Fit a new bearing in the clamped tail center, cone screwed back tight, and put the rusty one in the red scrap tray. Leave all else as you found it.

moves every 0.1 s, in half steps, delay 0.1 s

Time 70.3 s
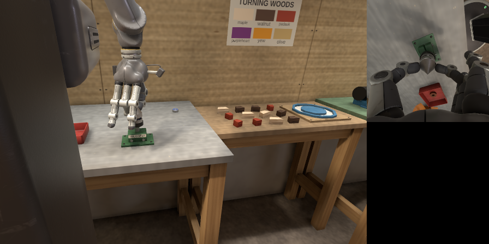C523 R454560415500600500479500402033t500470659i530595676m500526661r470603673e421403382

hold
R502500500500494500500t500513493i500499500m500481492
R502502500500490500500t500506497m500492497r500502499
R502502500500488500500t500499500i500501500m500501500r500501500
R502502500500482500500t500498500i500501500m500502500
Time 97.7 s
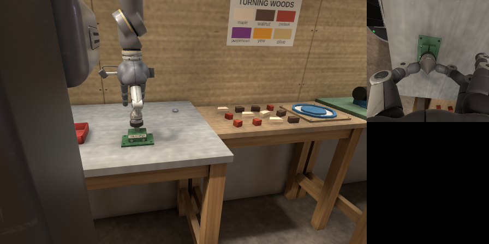C523 R455561415500600499488501599032t500471659i530613666m500527661r470612667e460400379

R500500502502592499500t500524486i500492505r500492505
R500500502500592498500i500492505r500492505
R500500502500592500500i500492505r500492505
R500500502502592500500
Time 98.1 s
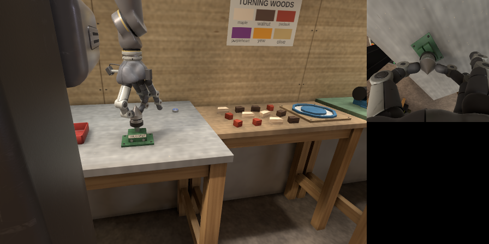C523 R455561415500600499557501582032t500471659i530603673m500526661r470603673e453400380

R500500502502592499500
R500500502500592498500
R499500504500592498500
R501502504500592498500
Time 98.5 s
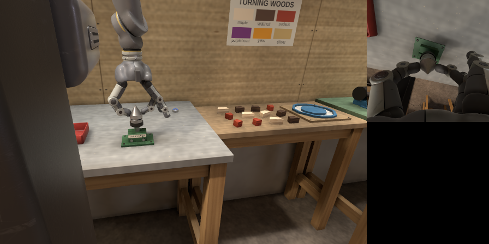C523 R455561415500600500597500525032t500471659i530600675m500526661r470600675e446400381

R501502502500592498500
R501500504500586498500
R501500504500552498500
R503500505500516498500
